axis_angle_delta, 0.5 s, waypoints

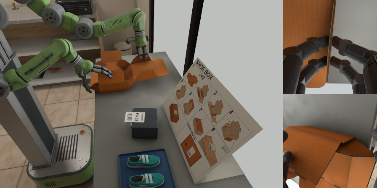R 393 -108 94, 54 0 -84, -84 0 -54, 124, tips 18 -70 147, 18 70 147, -18 79 143, -18 -72 147. L 667 112 97, 10 1 -100, -2 100 0, 0, tips 18 7 145, 18 -5 146, -18 -7 146, -18 6 146. Base. Camera 483 -938 658, 12 77 -63, 98 -18 -2

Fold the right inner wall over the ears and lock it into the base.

right position: -0.2 0.4 1.0; rotation: 0.00 0.99 0.11 9.0; gripper: 12.6; thumb: 0.0 -0.1 0.0; index: 0.0 0.0 0.0; middle: 0.0 -2.2 0.8; ring: 0.0 0.3 0.1
left position: -0.2 -0.1 -0.3; rotation: -0.56 0.49 0.66 0.5; thumb: 0.0 -2.4 -1.5; index: 0.0 3.2 -2.2; middle: 0.0 3.4 -2.4; ring: 0.0 -3.4 -2.3
base: 0.0 0.0 0.0
